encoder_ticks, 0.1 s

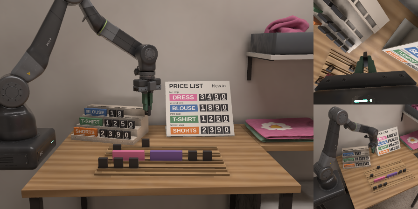R joints -21 40 83 0 57 -104, 563 123 944, 0 0 -100, 82 57 0, 11. Torso joints 465. Base. Camera 572 -1167 1225, 2 98 -20, 100 -3 -1
1809,2503,2994,2047,2694,866,11,465,0,0,2048

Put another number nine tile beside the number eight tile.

1767,2475,3044,2046,2673,698,0,465,0,0,2048
